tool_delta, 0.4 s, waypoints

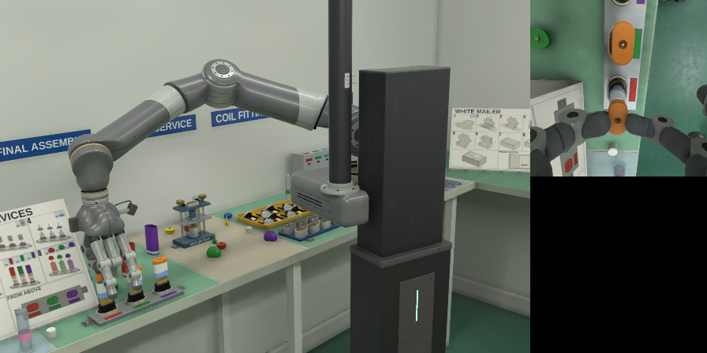R -389 529 1212, 1 100 -2, 68 -2 -73, 13, tips 0 -20 158, 30 95 177, 0 17 160, -30 97 176. Base. Camera 1434, -1 24 97, 100 3 0

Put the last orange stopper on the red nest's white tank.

R500500513500500500487t500506497i500500500m500491496r500500500 B500500500
